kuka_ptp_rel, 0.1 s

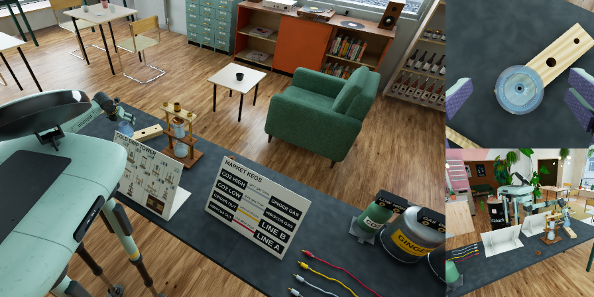R joints -77 87 71 111 104 85 -37, 758 191 166, 49 4 -87, 8 -100 0, 114. Torso joints 612. Base. Camera -272 -540 1073, 71 9 -69, 18 -98 5

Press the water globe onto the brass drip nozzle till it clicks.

PTP_REL {A1 -0.25, A2 -1.13, A3 0.96, A4 0.47, A5 1.29, A6 -0.50, A7 -0.03}
